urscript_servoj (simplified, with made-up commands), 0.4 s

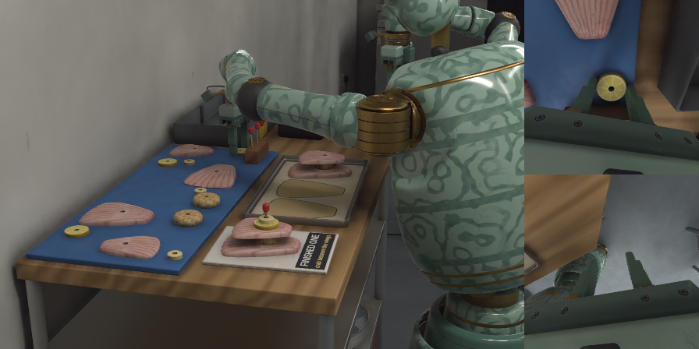R joints 141 66 -101 119 -112 124 -1, 450 -301 146, 0 0 -100, 20 -98 0, 44. L joints 108 6 -86 49 125 -114 93, 674 70 27, 0 0 -100, 20 -98 0, 46. Torso joints 159. Base. Camera -657 1432 601, 64 -70 -32, -74 -67 -1
right: servoj([2.4592, 1.1441, -1.7644, 2.0818, -1.9586, 2.1689, -0.0095])
right: rq_move(152)
left: servoj([1.8907, 0.1043, -1.4993, 0.8570, 2.1881, -1.9954, 1.6172])
left: rq_move(148)
set_torso([0.159])
set_base([0.000, 0.000, 0.0000])

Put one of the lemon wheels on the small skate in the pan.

right: servoj([2.4597, 1.1449, -1.7642, 2.0828, -1.9586, 2.1693, -0.0093])
left: servoj([1.9147, 0.1049, -1.4949, 0.8571, 2.2174, -2.0257, 1.6340])
left: rq_move(152)
set_base([0.000, 0.000, 0.0003])
